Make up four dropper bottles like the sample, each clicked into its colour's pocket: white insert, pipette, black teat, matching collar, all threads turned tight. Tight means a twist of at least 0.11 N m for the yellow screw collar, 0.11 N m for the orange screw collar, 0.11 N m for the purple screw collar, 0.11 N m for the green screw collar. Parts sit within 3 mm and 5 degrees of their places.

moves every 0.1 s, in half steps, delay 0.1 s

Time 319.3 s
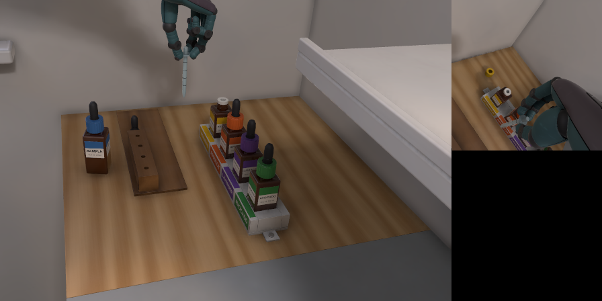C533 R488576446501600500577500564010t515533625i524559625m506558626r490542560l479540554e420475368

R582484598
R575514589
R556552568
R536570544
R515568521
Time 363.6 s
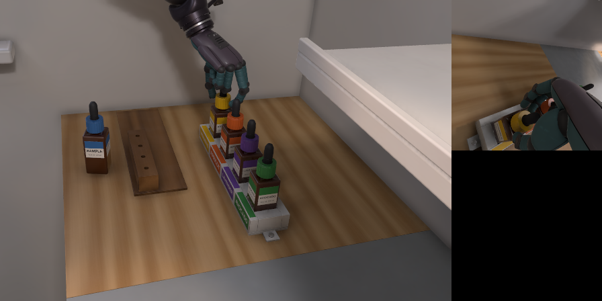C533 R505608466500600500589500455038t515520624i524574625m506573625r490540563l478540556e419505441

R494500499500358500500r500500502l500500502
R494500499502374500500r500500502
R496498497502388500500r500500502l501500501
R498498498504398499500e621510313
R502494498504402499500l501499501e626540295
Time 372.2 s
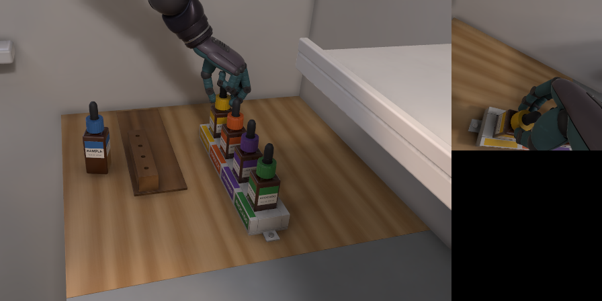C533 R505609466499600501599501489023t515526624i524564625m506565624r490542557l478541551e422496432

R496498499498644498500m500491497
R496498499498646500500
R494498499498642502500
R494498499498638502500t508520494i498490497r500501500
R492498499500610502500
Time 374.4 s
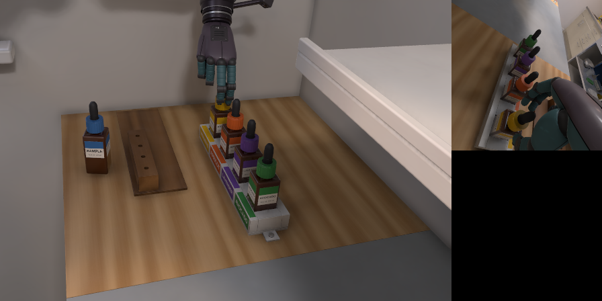C533 R505605466500600500508500400045t514517624i524578625m506577625r490541563l478540556e430528444

R497412495i500506500r500500502l501500502
R491422491500494500500m500503500
R481434481500486500500e472426487
R465446468500474500500l500500501
R452458456500464500500
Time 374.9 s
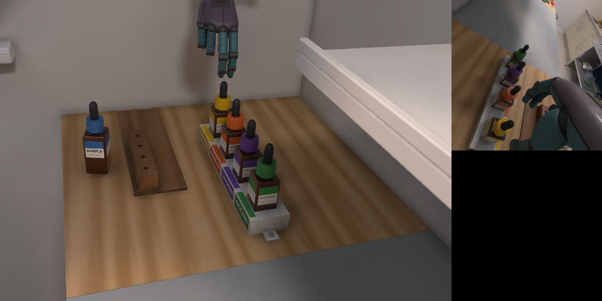C533 R504589465500600500511500401060t515510625i524584625m506584626r490540566l479539559e427518443

R441472450500458500500
R439482450500456500500
R448488455500462502500
R461492465498470502500
R477496478
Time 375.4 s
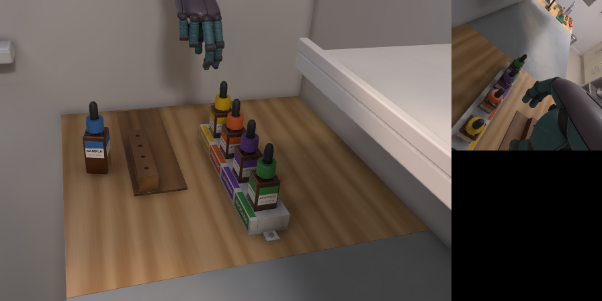C533 R494583457500600500537500407060t515509625i524585625m506585626r490540566l478539560e413495437

R490498488500492500500
hold
hold
R498498498
hold
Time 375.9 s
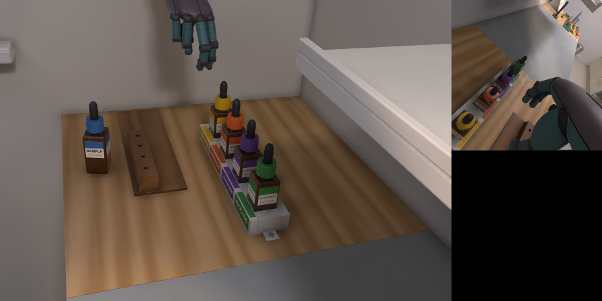C533 R491583454500600500544500410060t515509625i524585625m506585626r490540566l478539560e409491435

hold
hold
hold
hold
hold
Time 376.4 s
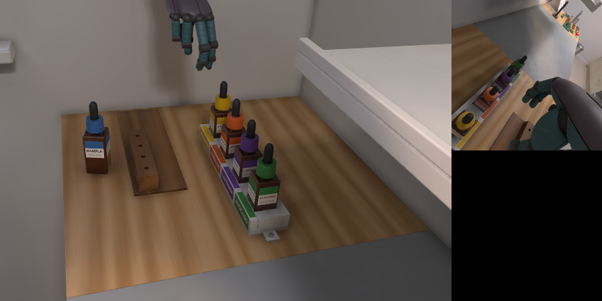C533 R491583454500600500544500410060t515509625i524585625m506585626r490540566l478539560e409491435

hold
hold
hold
hold
hold
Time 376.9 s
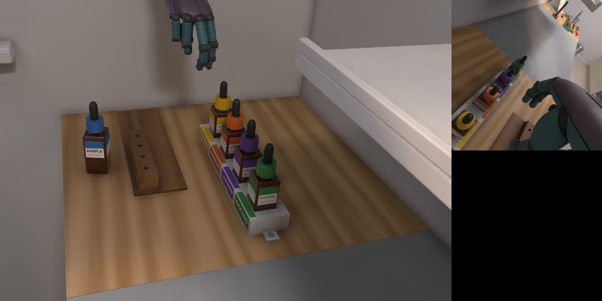C533 R491583454500600500544500410060t515509625i524585625m506585626r490540566l478539560e409491435

done
